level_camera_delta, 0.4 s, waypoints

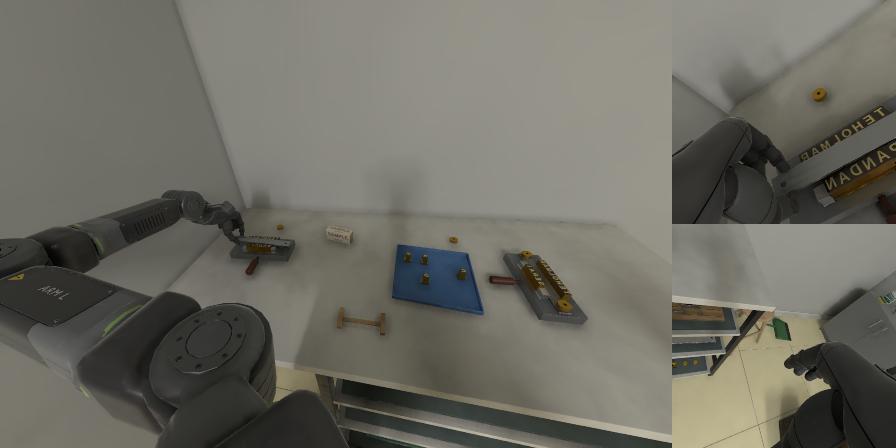R 457 259 -246, 0 100 0, 82 0 57, 96, tips 15 -12 123, 21 106 124, 4 106 125, -13 107 122, -28 104 102. L -354 441 586, 6 100 2, -13 3 -99, 9, tips 16 -31 124, 15 -66 125, 6 -45 63, -10 -43 56, -22 -42 51. Base. Head 56 32. Camera 501, -4 57 82, 100 7 0

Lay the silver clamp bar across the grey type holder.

R500500500 L499504501500500498491t502487496i502512497m500501501r500501500l500500500
